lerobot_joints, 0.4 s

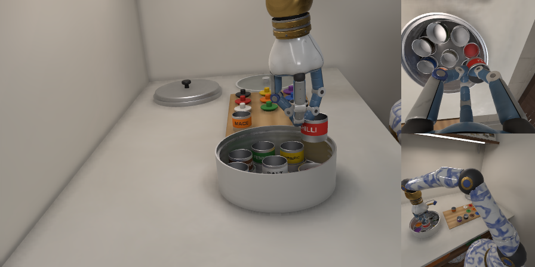R joints -24 37 21 75 -12 76 -106, 470 313 120, -9 -5 -99, -87 49 5, 0, tips 0 -7 145, 3 6 145, -6 -6 143. Torso joints 459. Base. Camera 547 1025 388, 13 -92 -37, -99 -10 -10
{"j1.pos": -23.9, "j2.pos": 37.1, "j3.pos": 21.1, "j4.pos": 75.3, "j5.pos": -11.6, "j6.pos": 75.5, "j7.pos": -105.5, "grip.pos": 0, "thumb_x.pos": 0.0, "thumb_y.pos": -7.2, "thumb_z.pos": 145.1, "index_x.pos": 2.8, "index_y.pos": 6.0, "index_z.pos": 145.5, "middle_x.pos": -5.9, "middle_y.pos": -5.6, "middle_z.pos": 143.4, "t1.pos": 458.9, "forward.pos": 0.0, "left.pos": 0.0, "turn_left.pos": 0.0}

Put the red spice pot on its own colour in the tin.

{"j1.pos": -22.2, "j2.pos": 36.6, "j3.pos": 22.0, "j4.pos": 77.4, "j5.pos": -12.3, "j6.pos": 74.6, "j7.pos": -110.3, "grip.pos": 5, "thumb_x.pos": 0.0, "thumb_y.pos": 5.5, "thumb_z.pos": 137.3, "index_x.pos": -11.2, "index_y.pos": -10.0, "index_z.pos": 132.5, "middle_x.pos": 13.2, "middle_y.pos": -8.0, "middle_z.pos": 132.3, "t1.pos": 458.9, "forward.pos": 0.0, "left.pos": 0.2, "turn_left.pos": 0.0}
